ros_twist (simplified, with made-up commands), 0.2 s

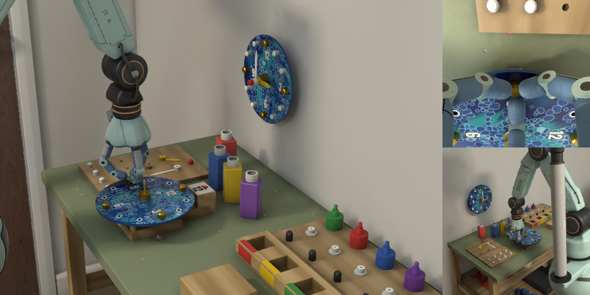R 355 27 68, 1 0 -100, 87 -49 0, 10, tips 0 -14 133, 12 5 133, -10 6 133. Base. Camera -145 -1325 779, 43 81 -41, 88 -47 1

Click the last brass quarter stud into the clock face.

twist: {linear: {x: -0.003, y: 0.003, z: -0.007}, angular: {x: 0.00, y: 0.00, z: 0.00}}
gripper: {position: 0.009}
thumb: {thumb_x: 0.000, thumb_y: 0.010, thumb_z: -0.015}
index: {index_x: -0.010, index_y: -0.005, index_z: -0.019}
middle: {middle_x: 0.010, middle_y: -0.005, middle_z: -0.019}
cmd_vel: {linear: {x: 0.000, y: 0.000}, angular: {z: 0.00}}
